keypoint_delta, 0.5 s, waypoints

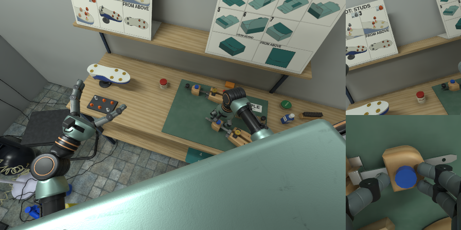R 249 792 380, 0 100 0, -71 0 71, 31, tips 0 -25 145, 12 24 146, -12 24 146. L -229 435 296, 43 -10 90, 87 31 -38, 126, tips 0 75 145, 12 -74 147, -12 -74 147. Base. Camera 863, 0 88 47, 100 0 0

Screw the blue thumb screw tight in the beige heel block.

R500500503518500555486500442t500500500i500500500m500500500 L500500500 B500500500
